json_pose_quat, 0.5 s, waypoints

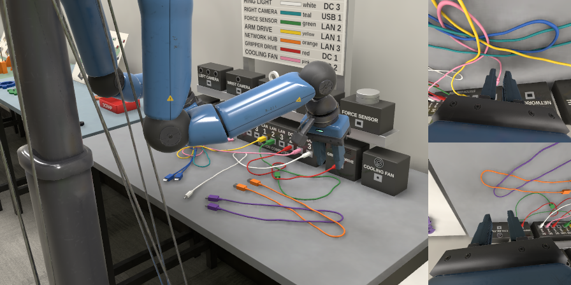R 393 -327 176, 34 7 -94, -22 97 -1, 34. L 519 296 45, 38 -21 -90, 50 87 0, 18. Base. Camera -463 -964 654, 58 72 -38, 76 -64 -5
{"right": {"position": [0.393, -0.327, 0.176], "rotation": [0.175, -0.111, 0.978, 0.017], "gripper": 0.034}, "left": {"position": [0.519, 0.296, 0.045], "rotation": [0.217, 0.251, 0.942, -0.056], "gripper": 0.018}, "base": [0.000, 0.000, 0.000]}

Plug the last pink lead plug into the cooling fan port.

{"right": {"position": [0.392, -0.327, 0.176]}, "left": {"position": [0.515, 0.298, 0.086]}}
